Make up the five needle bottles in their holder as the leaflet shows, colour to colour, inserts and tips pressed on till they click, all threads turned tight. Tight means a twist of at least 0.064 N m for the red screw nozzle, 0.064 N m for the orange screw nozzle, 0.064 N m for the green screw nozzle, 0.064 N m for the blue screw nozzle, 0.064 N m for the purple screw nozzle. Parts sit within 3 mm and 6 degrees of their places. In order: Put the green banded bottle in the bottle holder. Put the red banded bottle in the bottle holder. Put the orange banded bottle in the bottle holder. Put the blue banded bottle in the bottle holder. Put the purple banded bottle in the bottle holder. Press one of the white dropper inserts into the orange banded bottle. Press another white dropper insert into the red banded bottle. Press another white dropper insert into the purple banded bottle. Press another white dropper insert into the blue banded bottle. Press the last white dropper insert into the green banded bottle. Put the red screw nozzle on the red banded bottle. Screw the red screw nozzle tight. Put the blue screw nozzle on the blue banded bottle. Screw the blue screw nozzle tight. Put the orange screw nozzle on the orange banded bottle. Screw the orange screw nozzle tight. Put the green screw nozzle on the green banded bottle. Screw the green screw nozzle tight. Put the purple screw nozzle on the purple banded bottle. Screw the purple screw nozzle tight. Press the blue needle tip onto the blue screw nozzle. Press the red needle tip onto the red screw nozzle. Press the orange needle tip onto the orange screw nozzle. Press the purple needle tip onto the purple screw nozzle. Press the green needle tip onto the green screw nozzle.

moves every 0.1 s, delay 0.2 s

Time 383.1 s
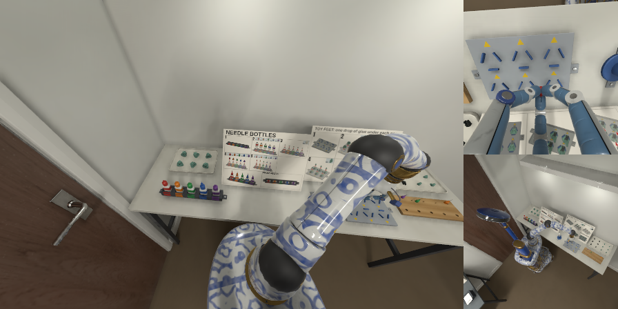C547 R652656336500600500422500563003t500491645i508505646m491505645e582563313

R491496498
R480491496
R469487493
R461484491
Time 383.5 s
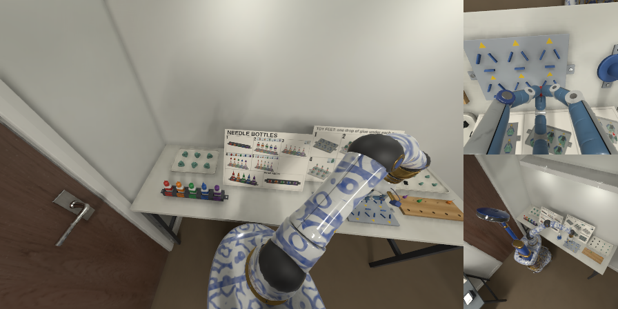C547 R650656336500600500422500563003t500491645i508505646m491505645e580562312

R454481489499500500500
R451480489
R450480489
R449481489
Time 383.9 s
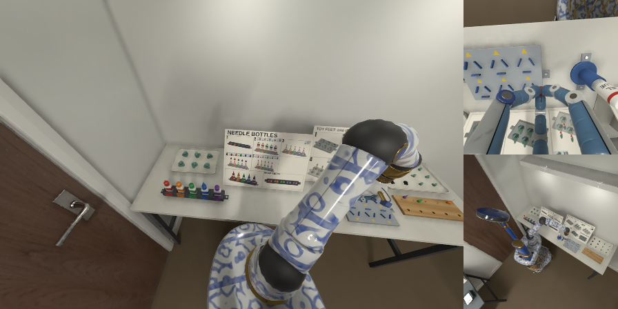C547 R633650332501600500422500563003t500491645i508505646m491505645e567549308

R448482491
R448484493
R447486496
R446489500499500501500
